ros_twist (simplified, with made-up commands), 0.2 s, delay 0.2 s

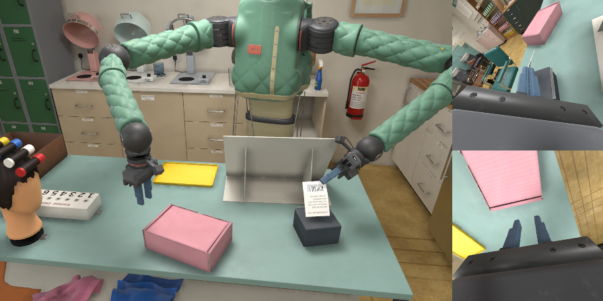R 923 -206 1044, 0 -1 -100, 99 -13 0, 28. L 685 325 1062, 67 -66 -34, -62 -25 -74, 0. Base. Camera 1652 297 1638, -85 -27 -45, -30 95 0

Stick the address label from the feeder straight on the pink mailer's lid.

right_twist: {linear: {x: 0.000, y: 0.000, z: 0.000}, angular: {x: 0.00, y: 0.00, z: 0.00}}
right_gripper: {position: 0.028}
left_twist: {linear: {x: 0.064, y: -0.060, z: 0.020}, angular: {x: -0.07, y: -0.02, z: -0.30}}
left_gripper: {position: 0.000}
cmd_vel: {linear: {x: 0.000, y: 0.000}, angular: {z: 0.00}}
